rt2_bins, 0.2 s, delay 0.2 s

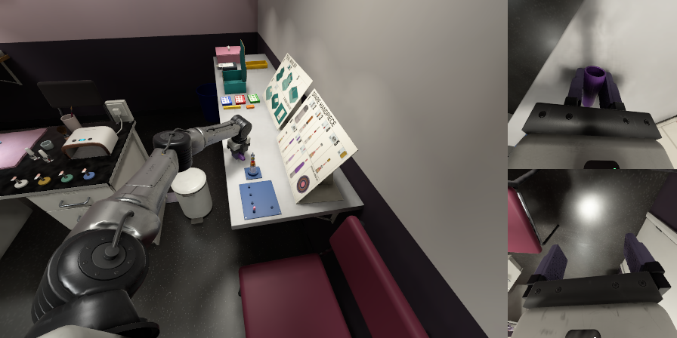R 443 -438 21, 0 0 -100, 0 -100 0, 94. L 434 762 16, -5 16 -98, 96 28 -1, 27. Base. Head 65 46. Camera 194 73 663, 30 63 -72, 91 -43 0

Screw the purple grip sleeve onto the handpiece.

0 128 128 128 128 128 128 0 129 124 157 128 128 128 255 128 128 128 128 128
